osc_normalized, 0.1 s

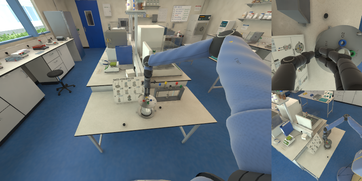R 836 -204 1002, 1 1 -100, -100 7 -1, 12, tips 0 -18 175, 15 16 177, -15 16 177. Base. Camera 144 -16 1645, 76 -9 -65, -12 -99 0

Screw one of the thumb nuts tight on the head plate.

[-0.001, -0.003, 0.001, 0.002, 0.000, -0.298, 1.00, 0.000, 0.000, 0.000, 0.000, 0.000, 0.000, 0.000, 0.000, 0.000, 0.000, 0.000, 0.000]
